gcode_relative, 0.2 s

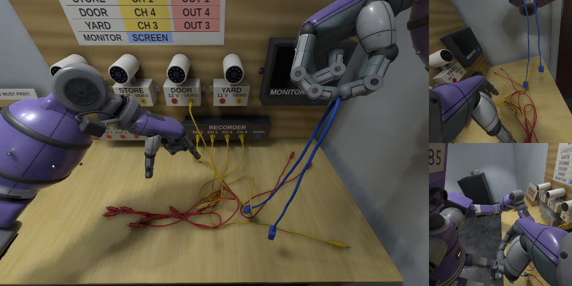R 346 -128 416, -70 6 -71, 25 95 -17, 0, tips 18 38 107, 19 51 108, 7 45 62, -10 43 56. L 451 91 199, -15 -8 -98, -48 88 0, 71, tips 15 13 123, 15 -104 124, 6 -43 74, -10 -40 66. Base. Head 0 43. Camera 177 0 515, 74 0 -68, 0 -100 0

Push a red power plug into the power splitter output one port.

T2 G91 G1 X-0.2 Y-11.2 Z0.3 A-0.5 B0.5 C-4.0 S54.2
T2 M100 (thumb) 0.0 -16.0 2.0
T2 M100 (index) 0.1 12.0 1.2
